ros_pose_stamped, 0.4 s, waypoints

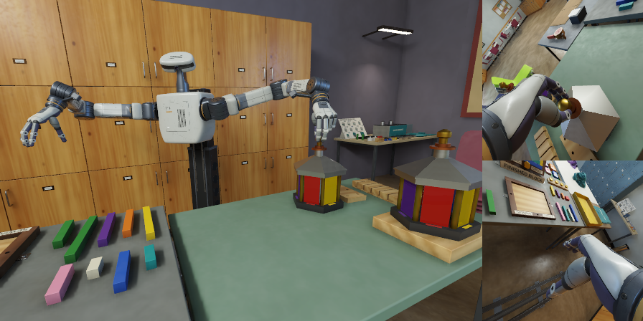R 601 -271 283, 0 0 -100, 100 0 0, 96, tips 15 -12 123, 21 106 124, 4 106 125, -13 107 122, -28 104 102. L 259 729 262, 0 -1 -100, -95 -30 0, 22, tips 16 -27 124, 24 -63 125, 6 -65 125, -10 -42 57, -22 -42 51. Base. Camera 1164 759 368, -91 -35 -21, -35 94 -4
right_pose: {position: {x: 0.6009, y: -0.2709, z: 0.2825}, orientation: {x: -0.707, y: -0.707, z: 0.000, w: 0.001}}
right_gripper: {position: 0.0960}
right_thumb: {thumb_x: 0.0150, thumb_y: -0.0120, thumb_z: 0.1231}
right_index: {index_x: 0.0211, index_y: 0.1056, index_z: 0.1242}
right_middle: {middle_x: 0.0040, middle_y: 0.1063, middle_z: 0.1253}
right_ring: {ring_x: -0.0125, ring_y: 0.1067, ring_z: 0.1216}
right_little: {little_x: -0.0281, little_y: 0.1044, little_z: 0.1022}
left_pose: {position: {x: 0.2588, y: 0.7294, z: 0.2619}, orientation: {x: 0.805, y: -0.593, z: 0.002, w: 0.003}}
left_gripper: {position: 0.0220}
left_thumb: {thumb_x: 0.0156, thumb_y: -0.0270, thumb_z: 0.1240}
left_index: {index_x: 0.0236, index_y: -0.0631, index_z: 0.1252}
left_middle: {middle_x: 0.0061, middle_y: -0.0650, middle_z: 0.1248}
left_ring: {ring_x: -0.0098, ring_y: -0.0418, ring_z: 0.0566}
left_little: {little_x: -0.0219, little_y: -0.0417, little_z: 0.0513}
base: {forward: 0.0000, left: 0.0000, turn_left: 0.000}

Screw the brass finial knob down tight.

right_pose: {position: {x: 0.6012, y: -0.2705, z: 0.2829}, orientation: {x: -0.707, y: -0.707, z: 0.000, w: 0.000}}
left_pose: {position: {x: 0.2583, y: 0.7304, z: 0.2619}, orientation: {x: 0.461, y: -0.887, z: 0.001, w: -0.001}}
left_gripper: {position: 0.0071}
left_thumb: {thumb_x: 0.0148, thumb_y: -0.0460, thumb_z: 0.1190}
left_index: {index_x: 0.0227, index_y: -0.0544, index_z: 0.1225}
left_middle: {middle_x: 0.0061, middle_y: -0.0550, middle_z: 0.1208}
left_ring: {ring_x: -0.0106, ring_y: -0.0423, ring_z: 0.0561}
left_little: {little_x: -0.0216, little_y: -0.0417, little_z: 0.0512}
base: {forward: -0.0003, left: 0.0004, turn_left: 0.000}
